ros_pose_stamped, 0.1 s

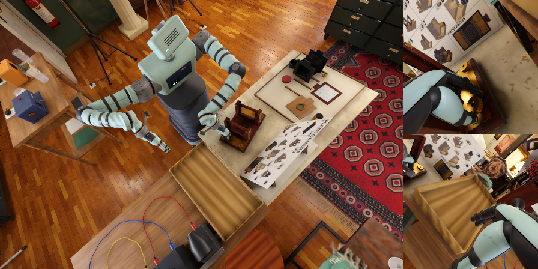R 458 -342 254, 0 0 -100, 99 17 0, 81, tips 13 -10 103, 18 89 104, 3 90 105. L 574 -43 40, 0 0 -100, -90 -44 0, 4, tips 0 -27 104, 26 -51 106, 6 -38 58. Base. Camera 936 -271 1037, -43 12 -89, 63 75 -20
right_pose: {position: {x: 0.4584, y: -0.3422, z: 0.2537}, orientation: {x: 0.643, y: 0.766, z: 0.000, w: 0.000}}
right_gripper: {position: 0.0806}
right_thumb: {thumb_x: 0.0126, thumb_y: -0.0103, thumb_z: 0.1033}
right_index: {index_x: 0.0178, index_y: 0.0890, index_z: 0.1043}
right_middle: {middle_x: 0.0034, middle_y: 0.0896, middle_z: 0.1053}
left_pose: {position: {x: 0.5738, y: -0.0430, z: 0.0398}, orientation: {x: -0.847, y: 0.531, z: -0.001, w: 0.001}}
left_gripper: {position: 0.0044}
left_thumb: {thumb_x: -0.0003, thumb_y: -0.0274, thumb_z: 0.1041}
left_index: {index_x: 0.0258, index_y: -0.0511, index_z: 0.1056}
left_middle: {middle_x: 0.0058, middle_y: -0.0376, middle_z: 0.0580}
base: {forward: 0.0000, left: 0.0000, turn_left: 0.000}

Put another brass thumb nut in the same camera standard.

right_pose: {position: {x: 0.4584, y: -0.3419, z: 0.2538}, orientation: {x: 0.643, y: 0.766, z: 0.001, w: 0.001}}
left_pose: {position: {x: 0.5737, y: -0.0429, z: 0.0399}, orientation: {x: -0.847, y: 0.531, z: -0.001, w: 0.001}}
left_gripper: {position: 0.0087}
left_thumb: {thumb_x: -0.0003, thumb_y: -0.0234, thumb_z: 0.1041}
left_index: {index_x: 0.0248, index_y: -0.0551, index_z: 0.1056}
left_middle: {middle_x: 0.0058, middle_y: -0.0377, middle_z: 0.0573}
base: {forward: -0.0002, left: -0.0002, turn_left: 0.000}
